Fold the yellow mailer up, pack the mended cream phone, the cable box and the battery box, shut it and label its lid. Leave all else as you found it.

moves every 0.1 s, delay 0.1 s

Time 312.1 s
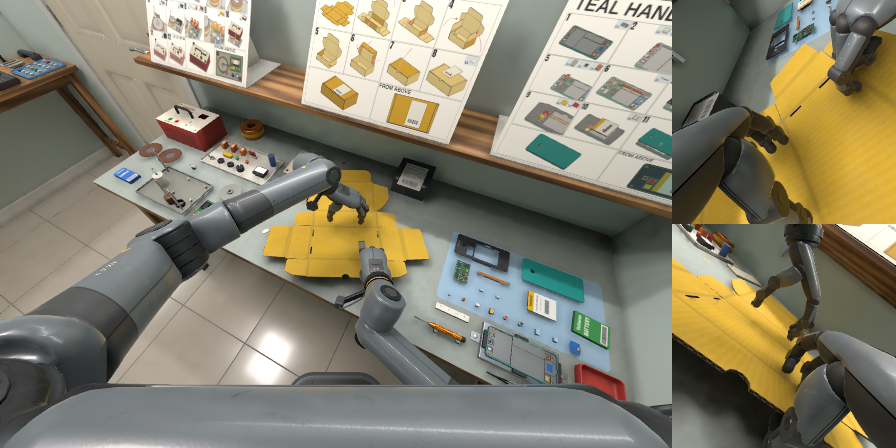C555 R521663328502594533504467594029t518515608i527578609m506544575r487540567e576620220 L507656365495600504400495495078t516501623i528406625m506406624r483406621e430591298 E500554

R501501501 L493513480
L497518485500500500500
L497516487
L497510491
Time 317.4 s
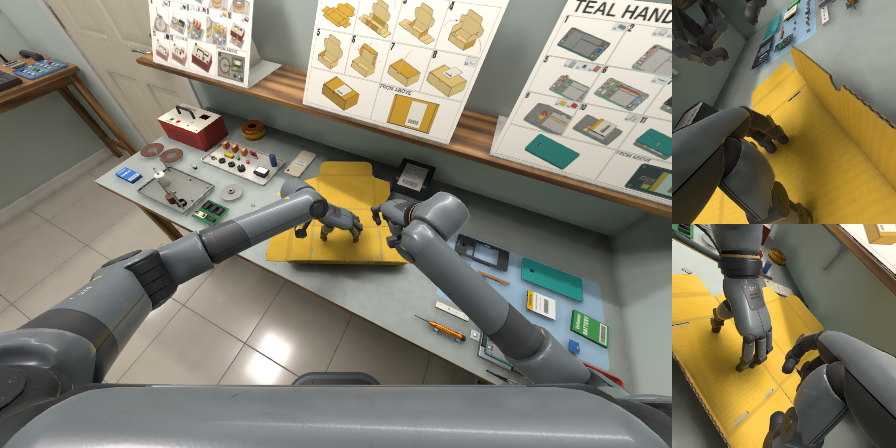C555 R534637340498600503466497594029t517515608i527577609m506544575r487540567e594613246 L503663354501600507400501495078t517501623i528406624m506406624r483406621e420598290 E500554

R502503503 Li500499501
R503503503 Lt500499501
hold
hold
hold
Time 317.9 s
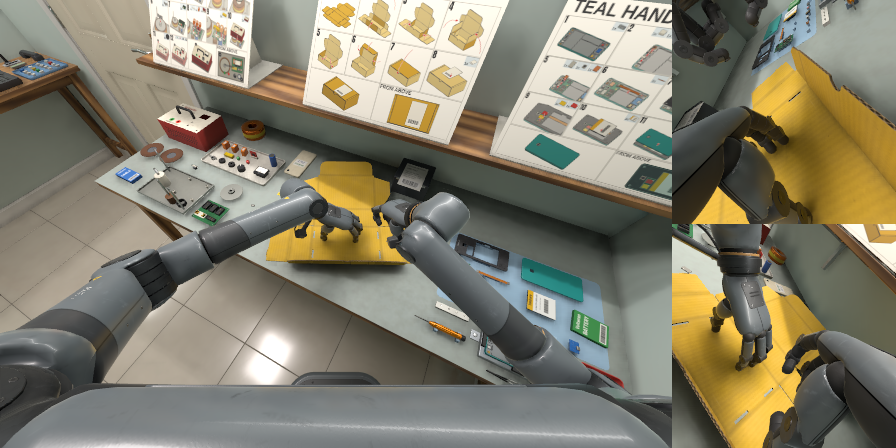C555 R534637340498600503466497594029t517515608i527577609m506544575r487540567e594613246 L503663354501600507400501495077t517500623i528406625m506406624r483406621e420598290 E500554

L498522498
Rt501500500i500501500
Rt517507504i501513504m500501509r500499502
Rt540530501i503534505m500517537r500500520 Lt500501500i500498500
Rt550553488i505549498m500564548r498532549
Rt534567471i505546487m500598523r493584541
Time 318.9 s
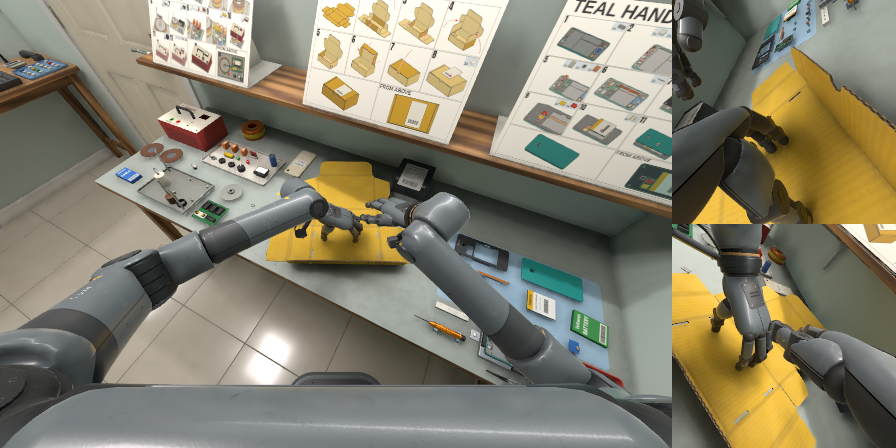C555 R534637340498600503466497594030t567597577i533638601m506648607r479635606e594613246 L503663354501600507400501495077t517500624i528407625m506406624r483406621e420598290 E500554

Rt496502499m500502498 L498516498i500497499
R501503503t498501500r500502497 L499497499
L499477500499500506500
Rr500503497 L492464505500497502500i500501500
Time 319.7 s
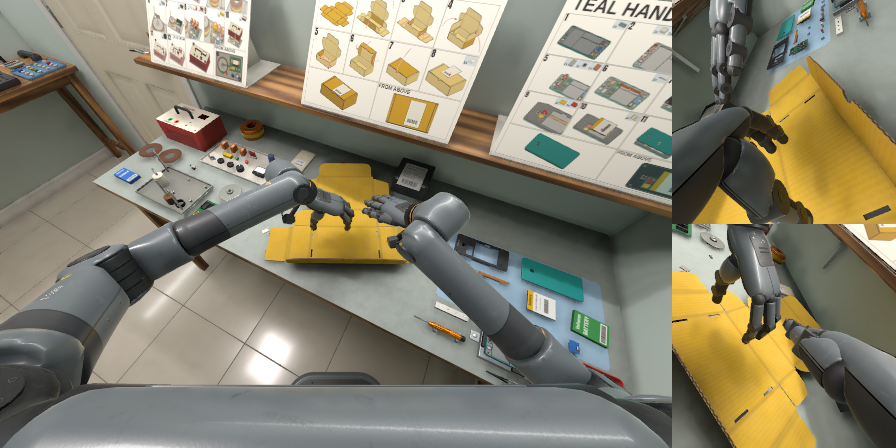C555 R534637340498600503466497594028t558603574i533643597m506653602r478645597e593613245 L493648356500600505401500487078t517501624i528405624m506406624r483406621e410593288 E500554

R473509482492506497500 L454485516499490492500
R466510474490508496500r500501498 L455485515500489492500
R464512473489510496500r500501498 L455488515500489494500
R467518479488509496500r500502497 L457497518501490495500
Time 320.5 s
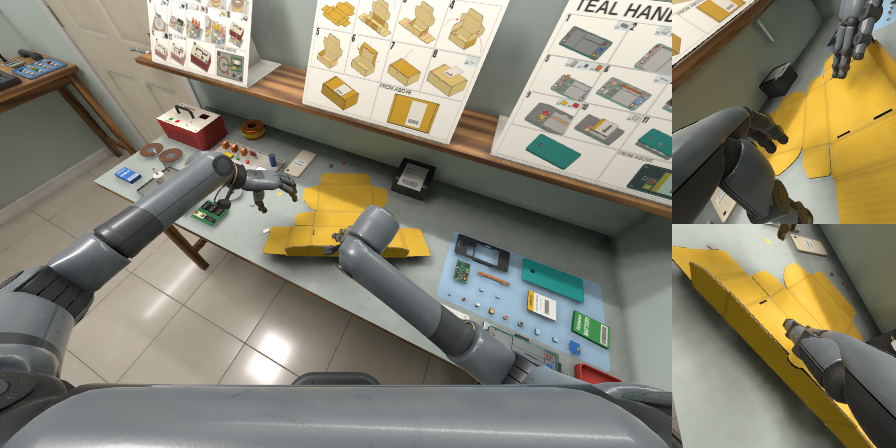C555 R511650325504596473488528595028t558603574i533643597m506653602r478642600e574620252 L455642372516598509411518458078t517501624i528406624m506406624r483406621e396589277 E500554

R496520499r500502497 L464511519502491498500
R499511500499500500500 L481505511
R500504500 L495502503
Rr500501498
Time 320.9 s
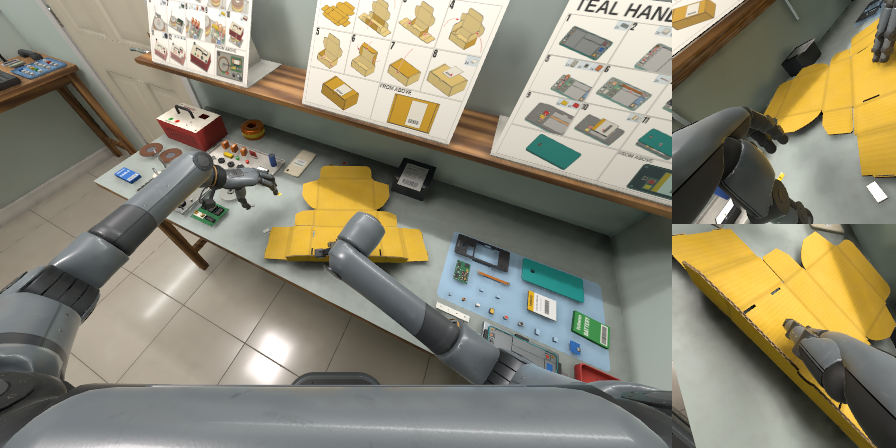C555 R509658324504594467490534594028t558603574i533643597m506653602r478643598e571621253 L441647380518597514418522448078t517501624i528406624m506406624r483406621e397590278 E500554

hold
hold
L500500500
R500499499
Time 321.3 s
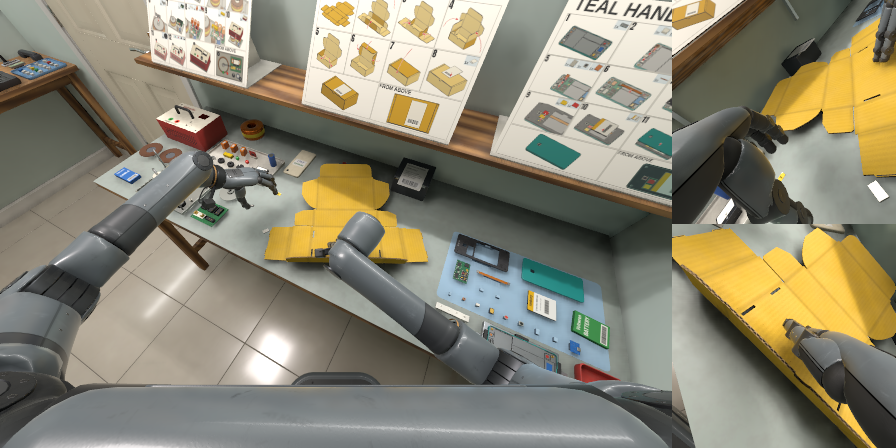C555 R508658324504594467490534594028t558603574i533643597m506653602r478642600e571621253 L441647380517598514417522448078t517501624i528406624m506406624r483406621e397590278 E500554

R500498498r500503497
R499498498
Rr500503496
Rr500502497
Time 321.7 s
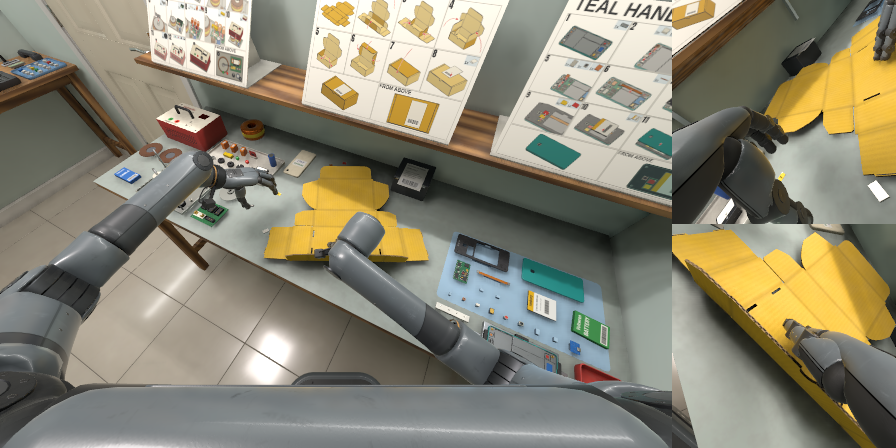C555 R508658324504594467490533594028t558603574i533643597m506653601r478644598e571621252 L441647380517598514417522448078t517501624i528406624m506406624r483406621e397590278 E500554

Rr500501499
Rr500499500
R500502500r500499501
R500505499
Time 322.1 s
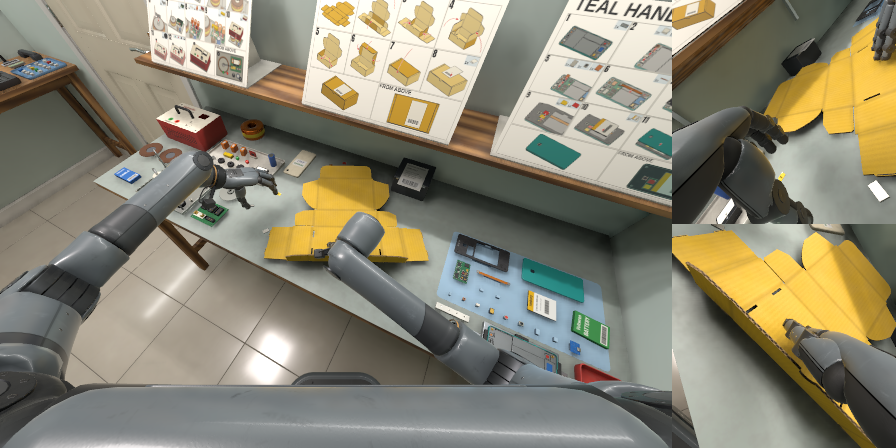C555 R508658324504594467490533594028t558603574i533643597m506653601r478645596e571621252 L441647381517598514417522448078t517501624i528406624m506406624r483406621e397590278 E500554

R500507499
R501507500
R501507500
R500507500
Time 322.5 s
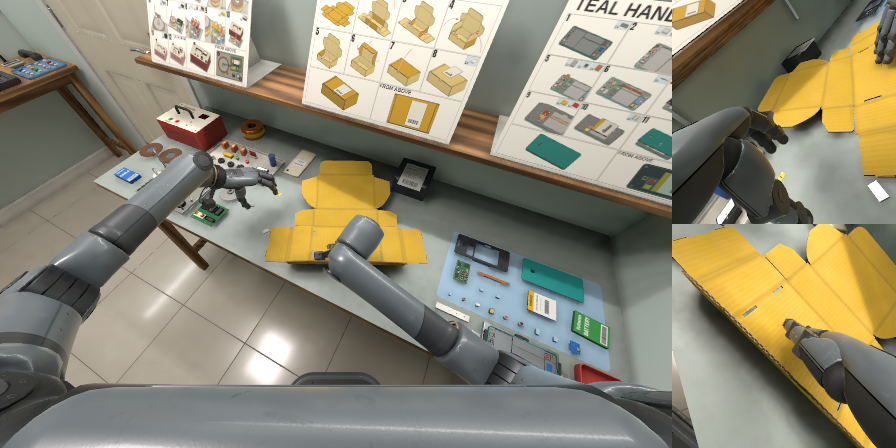C555 R508660324504594467490533594028t558603574i533643597m506653601r478645597e571621252 L441647381517598514417522448078t517501624i528406624m506406624r483406621e397590278 E500554

R500507500
R501508500
hold
R501506500m500498502
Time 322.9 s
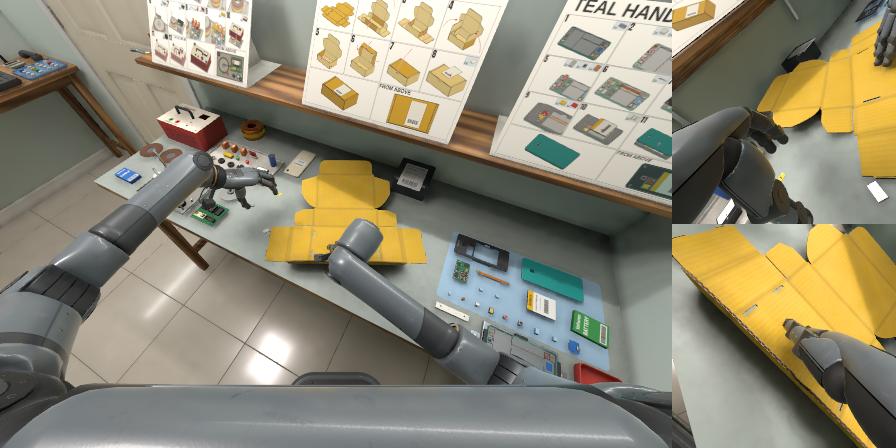C555 R508662324503595469490531595029t558603574i533643597m506654600r478645597e571621252 L441646381517597514417522448078t517501624i528406624m506406624r483406621e397590278 E500554

Rm500497503
hold
Rm500497504
Lt507496501i500497500m500499500
Lt535476499i501488497m500491500r500496500
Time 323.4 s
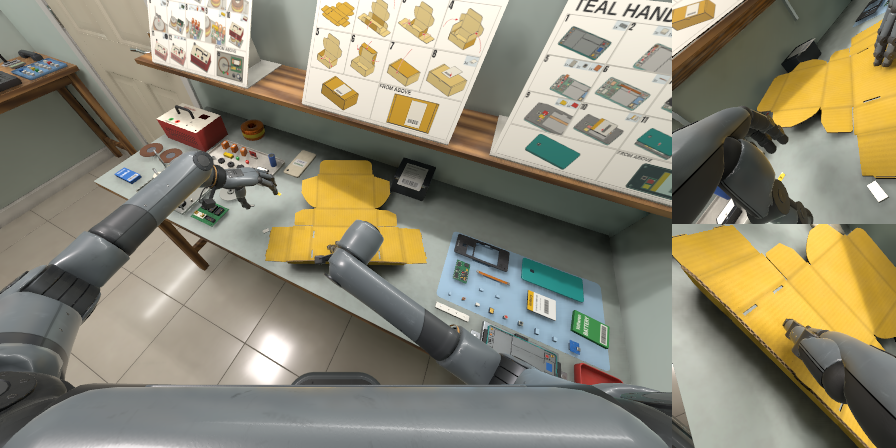C555 R508662324503595470490530595029t558603574i533643597m506654600r478645597e571621251 L441646381517597514417522448078t517501624i528406624m506406624r483406621e397590278 E500554

Rm500496504 Lt555450485i504467486m500473498r499485497
Rm500496505 Lt550427466i504464481m500453486r497469491
Lt513421454i503471481m500458483r496461483
Rm500496505 Lt488441463i502484488m500473484r497467480
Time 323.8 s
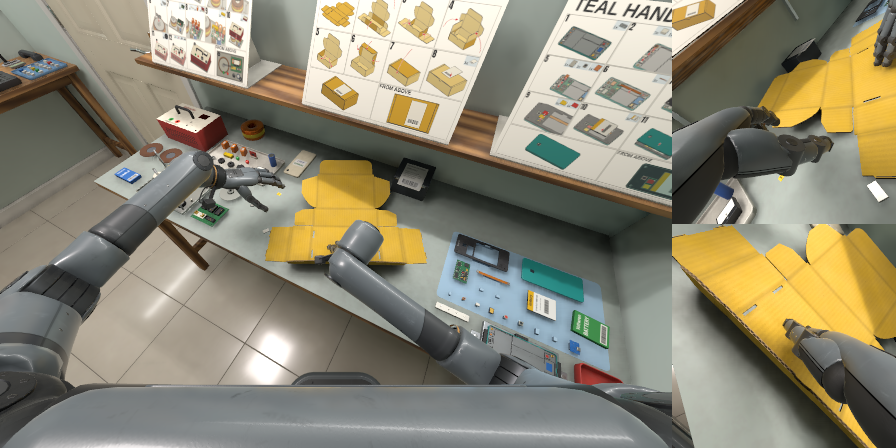C555 R508662324503595470490530595029t558603574i533643597m506654600r478645597e571621251 L441646381517597514417522448056t579443603i532372610m506369618r481383616e397590278 E500554

Lt481469481i501491492m500489491r498482486
Lt489490494i501494493m500492492r499492492
Lt493495498i500499498r500497496
R501507499m500496505 Li500497495r500498498
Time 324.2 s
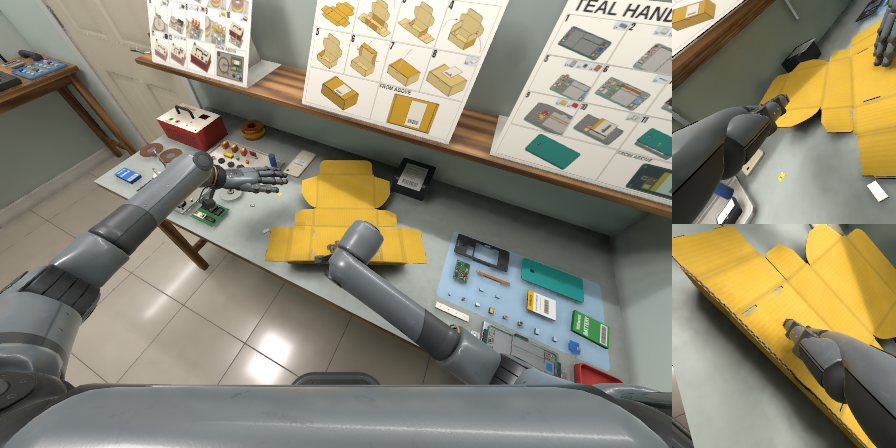C555 R508662324503595470490530595029t558603574i533643597m506654601r478645597e572621251 L441646381517597514417522448027t562399575i533361601m506349604r478357599e397590278 E500554

R501509499
R501509499
R501510499m500495505
R501510500 Li500501500
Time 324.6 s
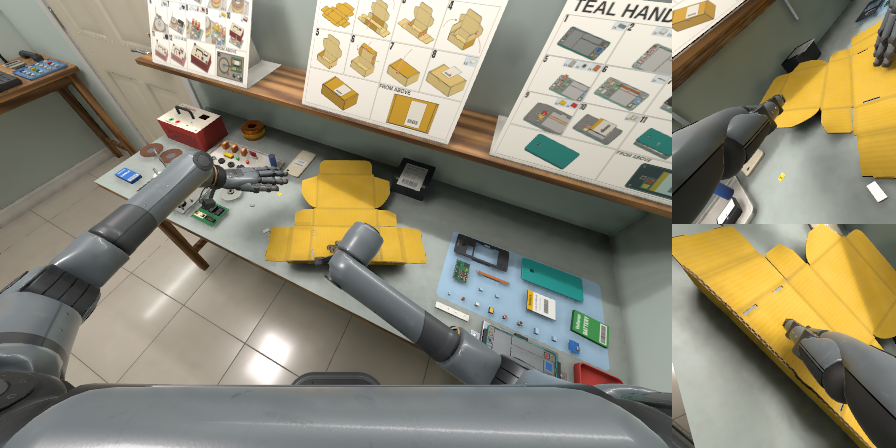C555 R508662325503596471490529595029t558603574i533643597m506655600r478645597e572621251 L441646381517597514417522448027t558397574i533360600m506347601r478356597e397590279 E500554

R501510500m500494506 Li500497496
hold
hold
Rm500494507 L499524506502499496500
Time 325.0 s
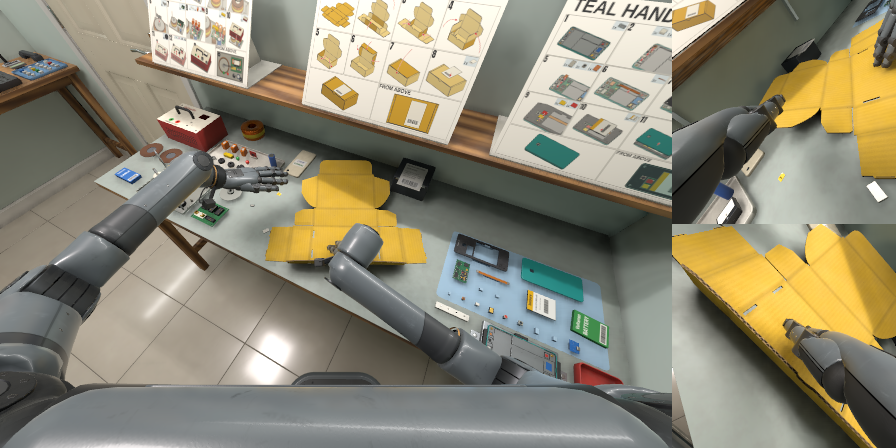C555 R508663325503596473491528596029t558603574i533643597m506654599r478645597e572621251 L441646381517597514417522448026t558397574i533360601m506347601r478356597e397590279 E500554

R501510499 L498545509503499492500i500501500
R501511500m500493507 L498553509503499491500i500497496
Rm500493508 L499549510504499492500
Rm500493508 L503537508503499495500
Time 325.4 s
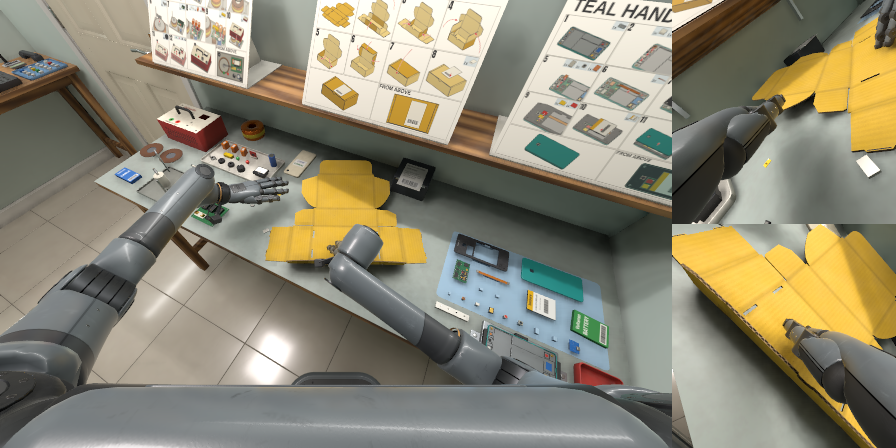C555 R508663325503596473491527596029t558603574i533643597m506654599r478645597e572621251 L440664384528594519421534448026t558397574i533361602m506347601r478356597e406596282 E500554

R502511499m500493508 L508522507
L508514507
Rm500492509 L508512507i500501500
R501511500 L502509512501499501500i500497496
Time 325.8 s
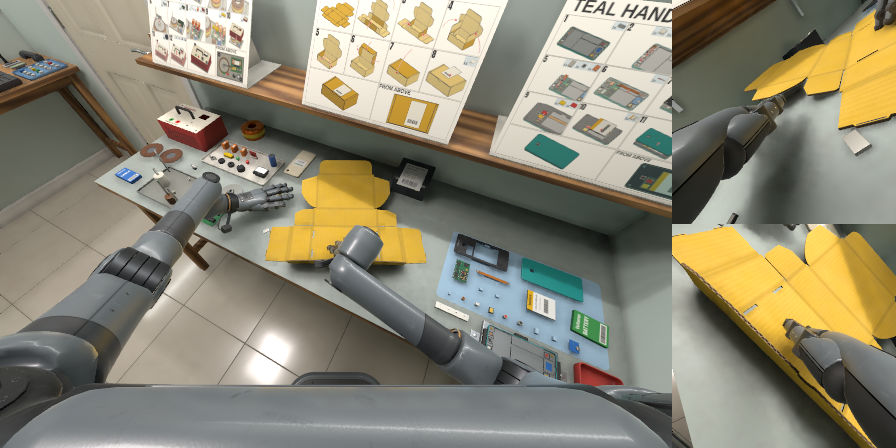C555 R508663325503596474490526596029t558603574i533643597m506654599r478645597e572621251 L444673387531593521423537448027t558397574i533360600m506347601r478356597e418597290 E500554

L509510509500500500500e534483526
R502512500m500491510 L525509505499501500500e530493515
R502512499 L530507504e520496508
Rm500491510 L516501507i500501500e510494506
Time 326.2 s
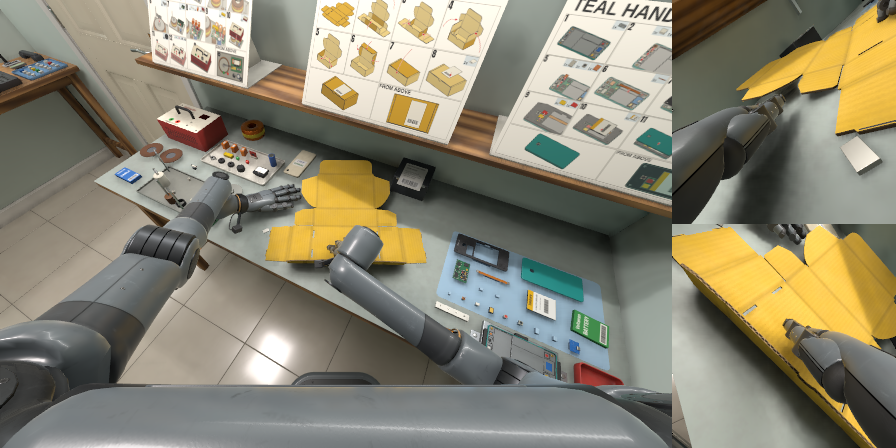C555 R508663325503597474491526596029t558603574i533643597m506654600r478645597e572621250 L451676389531592521423538449027t558397574i533360600m506347601r478356597e430592298 E500554

hold
Rm500490511
Li501495494
Rm500490511
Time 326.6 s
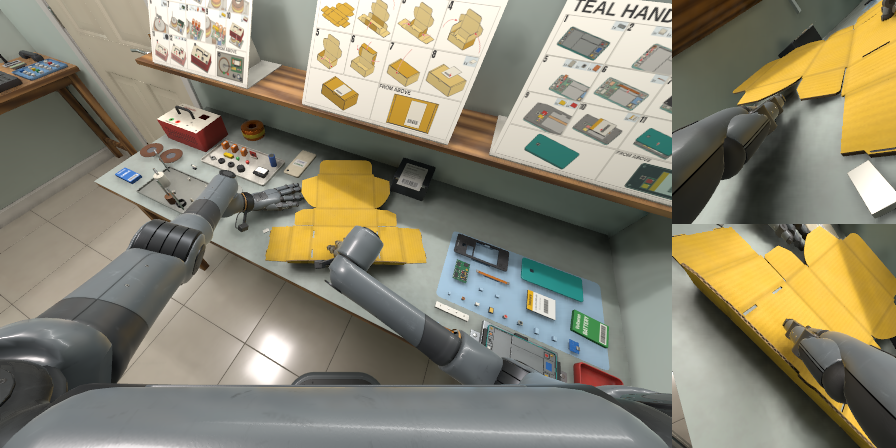C555 R508663325503597475491526596029t558603574i533643597m506654600r478645597e572621250 L453676390531593521423538449025t558397574i533363604m506347601r478356597e432591300 E500554

hold
Rm500489511
Rm500490510
Le504492507
Rm500489511 Li500501500e507485513
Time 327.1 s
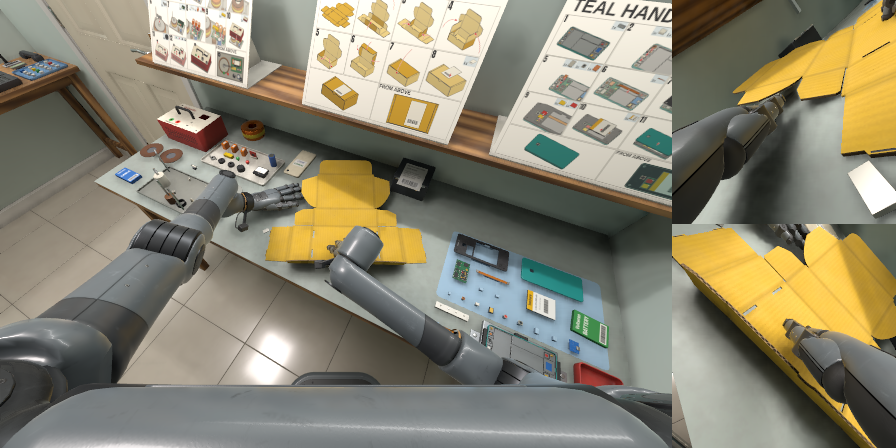C555 R508663325503597475491526596029t558603574i533643597m506654601r478645597e572621250 L453676390531593521423538449027t558397574i533360600m506347601r478356597e432591300 E500554

R502511499 L500501502i500497496e507485514
Le505488511
L499502502e504491509
R501512499 Le503494506
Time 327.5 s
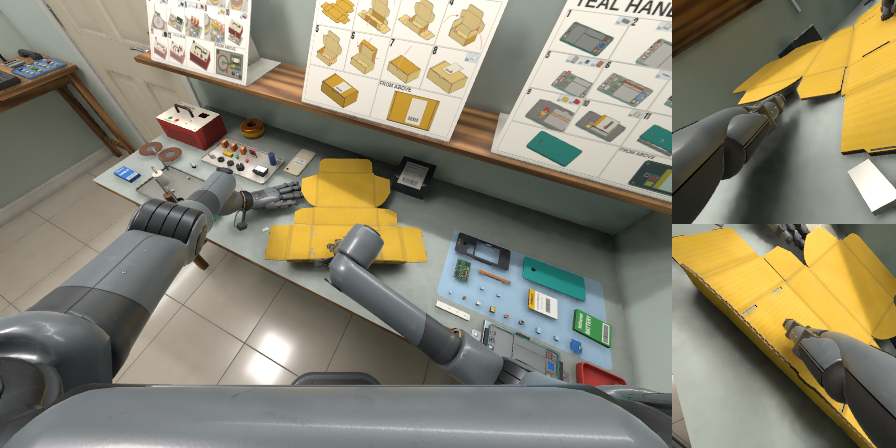C555 R508661325503597475490526596028t558603574i533643597m506653601r478645597e572621251 L453674390531593522423538449026t558397574i533361601m506347601r478356597e435583305 E500554

Rm500489512 Li500501500
Li500497496
hold
Rm500490511
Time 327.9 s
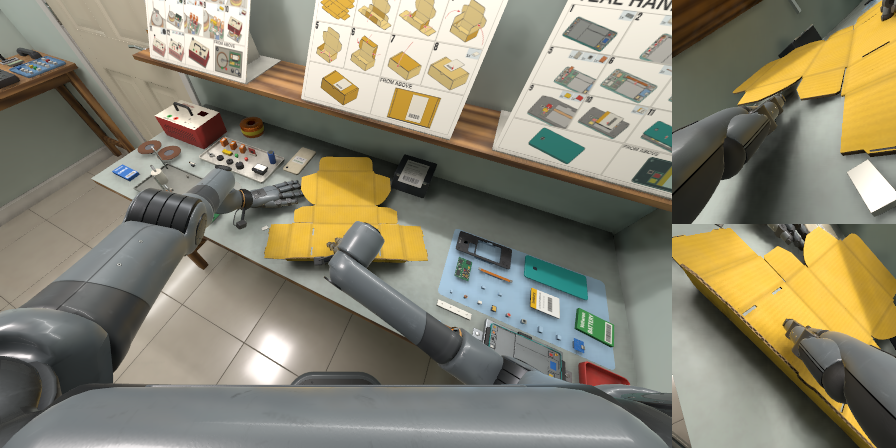C555 R508660325503597475491525596028t558603574i533643597m506653601r478645597e572621251 L453672390531593522423538449026t558397574i533362602m506347601r478356597e436580307 E500554

Rm500490510
Li500501500
Rm500489511 Li500497496
Rm500490510
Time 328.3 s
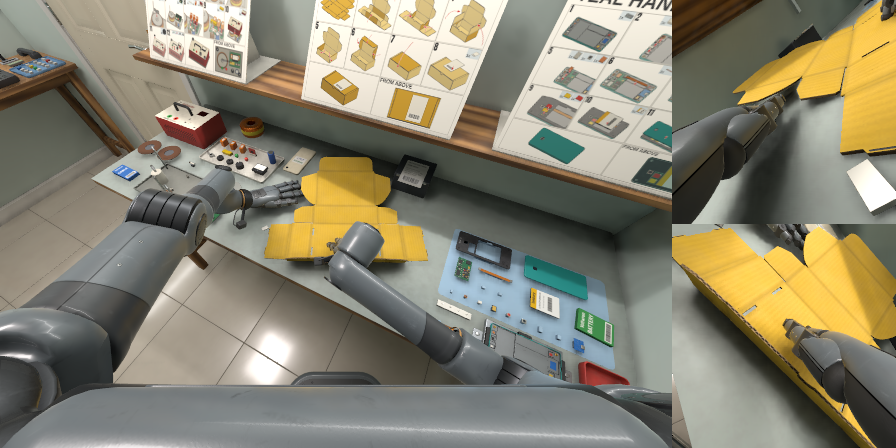C555 R508660325503597475491525596028t558603574i533643597m506653601r478645597e572621251 L453672390531593521423538449026t558397574i533362602m506347601r478356597e436580307 E500554

Rm500489510
hold
Rm500489511
Rm500488512 Li500501500
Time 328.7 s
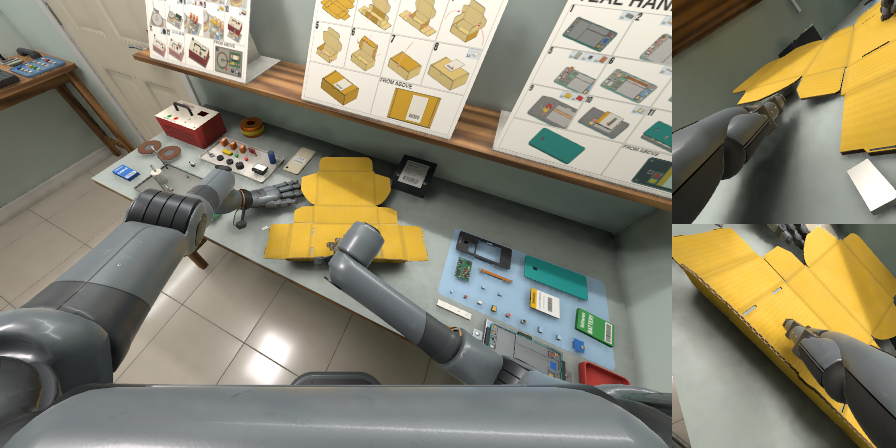C555 R508660325503597475491526596028t558603574i533643597m506653601r478645597e572621251 L453672390531593521423538449027t558397574i533360600m506347601r478356597e436580307 E500554

Li500497496
hold
hold
L499502502
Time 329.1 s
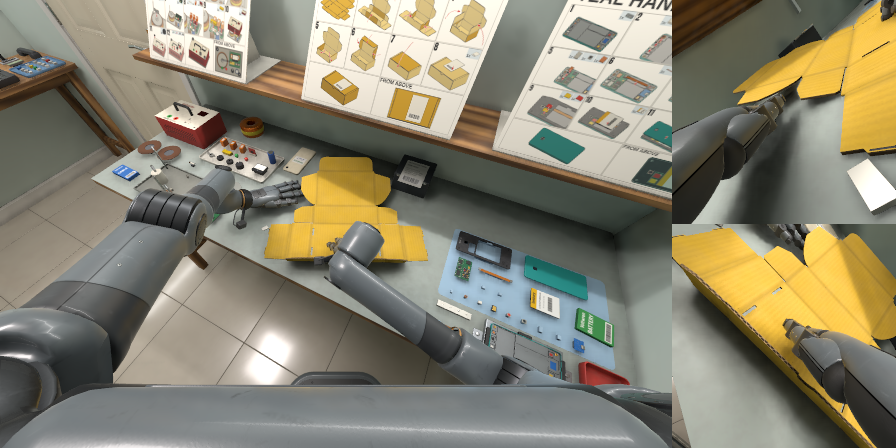C555 R508660325503597475491526596028t558603574i533643597m506653601r478645597e572621251 L453672390531593521423538449027t558397574i533360600m506347601r478356597e436580307 E500554

Rm500488512 L498502503i500501500
L497503505
Rm500487513 L495504506
L494504506i501495494
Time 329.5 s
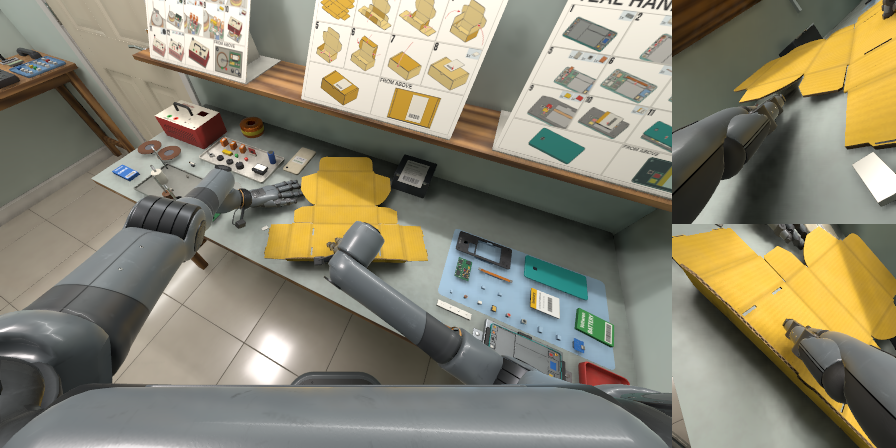C555 R508660325503597475491526596028t558603574i533643597m506653601r478645597e572621251 L452672391531593521423538449025t558397574i533363603m506347601r478356597e435582305 E500554

L494503504500499500500
Rm500488512 L496502502e492516487
L498500501e490522481
L499501497e489524478
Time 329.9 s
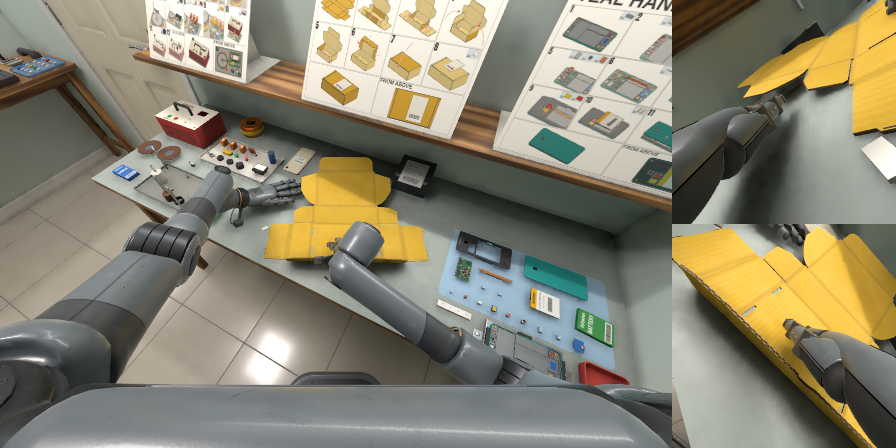C555 R508660325503597475491525596028t558603574i533643597m506653601r478645597e572621251 L450673391531593521423537448026t558397574i533360600m506347601r478356597e430591299 E500554

Rm500488512 L501498496i500501500
L503498494i500497496
L504498494
L503499495500501499500
